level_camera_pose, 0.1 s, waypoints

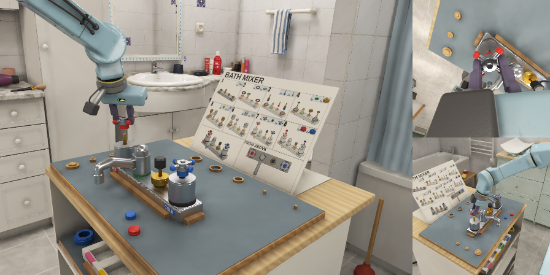R -214 212 793, 2 94 34, 100 0 -8, 27. Base. Camera 1179, 1 30 95, 100 -4 0
R446553448502594534600500492027 B500500500

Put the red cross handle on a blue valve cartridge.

R447554448502596528600500492000 B501500500
